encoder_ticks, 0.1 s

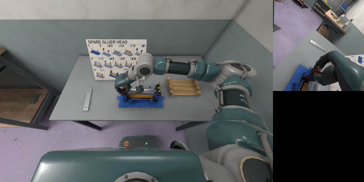R joints 76 37 -86 120 82 -53 -6, 387 71 144, 0 3 -100, 4 100 3, 10, tips 15 34 124, 24 59 125, 6 60 125, -10 43 56, -22 42 51. Torso joints 697. Base. Head 0 60. Camera 121 -3 602, 50 0 -86, 0 -100 0
2918,2465,1065,3416,2981,1441,1985,10,15,34,124,24,59,125,6,60,125,-10,43,56,-22,42,51,697,0,0,2048,2047,2726

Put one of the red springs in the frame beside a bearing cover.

2919,2465,1065,3416,2981,1441,1986,12,15,33,124,24,60,125,6,60,125,-10,44,56,-22,42,51,697,0,0,2048,2047,2726
